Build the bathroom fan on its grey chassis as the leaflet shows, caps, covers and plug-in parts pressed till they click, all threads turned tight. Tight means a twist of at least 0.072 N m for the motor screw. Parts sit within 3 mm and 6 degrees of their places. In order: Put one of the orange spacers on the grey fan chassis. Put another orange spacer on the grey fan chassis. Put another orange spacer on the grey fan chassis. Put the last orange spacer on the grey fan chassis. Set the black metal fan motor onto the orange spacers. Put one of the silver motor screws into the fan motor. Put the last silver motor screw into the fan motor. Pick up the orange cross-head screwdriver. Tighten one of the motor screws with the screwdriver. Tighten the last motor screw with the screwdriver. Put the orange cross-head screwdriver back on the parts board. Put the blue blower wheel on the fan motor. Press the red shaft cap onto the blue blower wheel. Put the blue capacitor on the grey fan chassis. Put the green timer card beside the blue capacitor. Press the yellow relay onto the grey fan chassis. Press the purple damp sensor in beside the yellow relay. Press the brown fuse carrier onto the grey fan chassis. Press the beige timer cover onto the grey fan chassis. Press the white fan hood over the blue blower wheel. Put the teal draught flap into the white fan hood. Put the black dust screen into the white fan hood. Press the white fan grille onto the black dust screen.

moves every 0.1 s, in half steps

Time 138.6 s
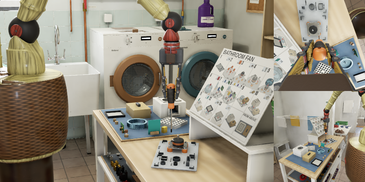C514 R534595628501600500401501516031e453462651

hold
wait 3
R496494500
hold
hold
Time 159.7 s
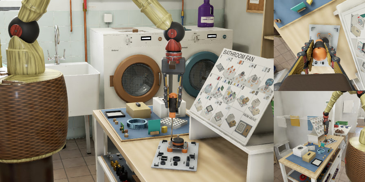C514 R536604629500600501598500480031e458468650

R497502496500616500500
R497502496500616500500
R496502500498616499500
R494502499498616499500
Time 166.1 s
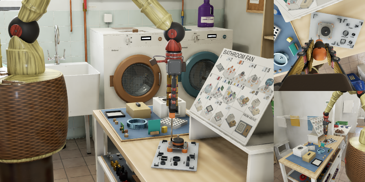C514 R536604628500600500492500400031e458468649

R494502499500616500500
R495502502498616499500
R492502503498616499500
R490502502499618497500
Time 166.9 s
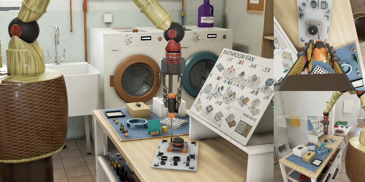C514 R535604628499600501401499517031e458468650

R492502503499616497500
R494502504499616497500
R498502504498616499500
R499502502500608500500
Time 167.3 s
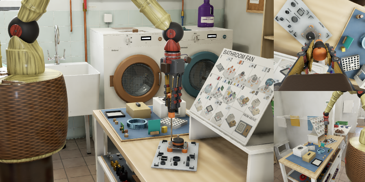C514 R535604629499600500445500584031e457468650

R498502499500570500500
R496502500499530497500
hold
R495502502
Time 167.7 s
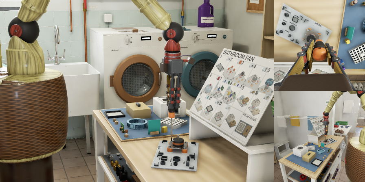C514 R535604629500600500464500593031e457468650

R496500500
R496494500
R498488499500494500500
R497488496500456500500
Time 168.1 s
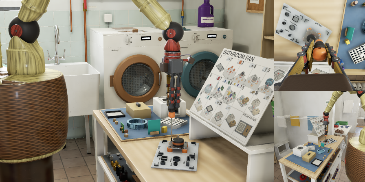C514 R535604629500600500460500592031e457467650

R495490497498412499500
R494494499498390499500
R496494498500386500500
R500496500499386502500
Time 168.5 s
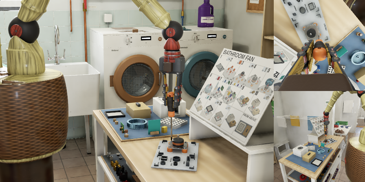C514 R535603628500600500407500537031e456467650

R499496497500386500500
R499496497500386500500
R497494496500386500500
R498496499500384500500
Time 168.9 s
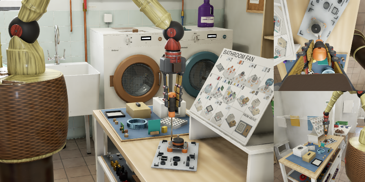C514 R535603628500600500410500457031e457467650

R498496499500384500500
R497496501498386499500
R499496502498386499500
R500496500500386500500
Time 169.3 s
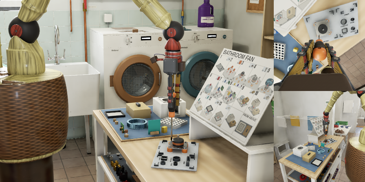C514 R536603628500600500471500404031e457467650

R500496500500386500500
R500496500500386500500
R498496504498384499500
R497494505498384499500
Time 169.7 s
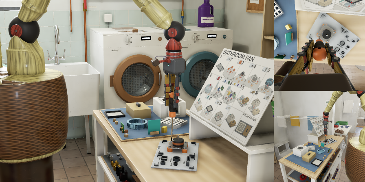C514 R536603628500600500552500414031e457467650

R496494503500386500500
R497494501500386500500
R497496501500386500500
R496496505498386499500
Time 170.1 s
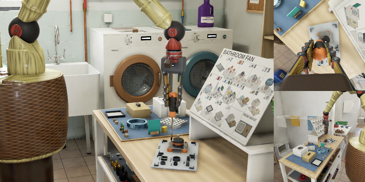C514 R536603628500600500598500480031e457467650

R495496506498386499500
R495496502500384500500
R496498500500392500500
R496504500500432500500
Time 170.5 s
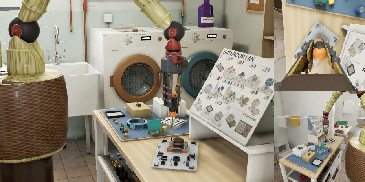C514 R536603629500600500584500554031e457467650

R497508501500482500500
R497506501500542500500
R499504497500588500500
R499504497500610500500
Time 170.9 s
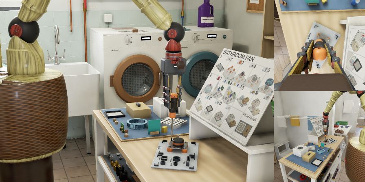C514 R536604629500600500598500521031e458468650

R497502496500614500500
R496502500498616499500
R496502500498616499500
R497502496500616500500
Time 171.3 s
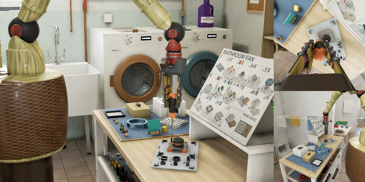C514 R536604629500600500582500442031e458468650

R495502497501616498500
R493502497501618498500
R495502497500616500500
R496502498500616500500
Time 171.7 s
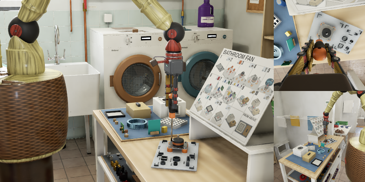C514 R536604628500600500513500401031e458468650

R494502499500616500500
R492502498501618498500
R492502498501612498500
R497496501500500500500
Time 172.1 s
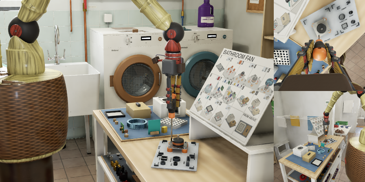C514 R535604628500600501443501418031e458468649

hold
hold
hold
R496496500
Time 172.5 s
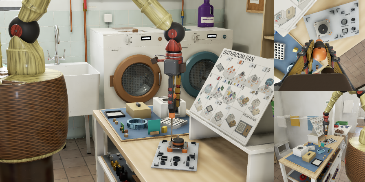C514 R536604628499600500462500407031e458468650

hold
R495496497501506498500
R493496501499514497505
R494484504498514499500
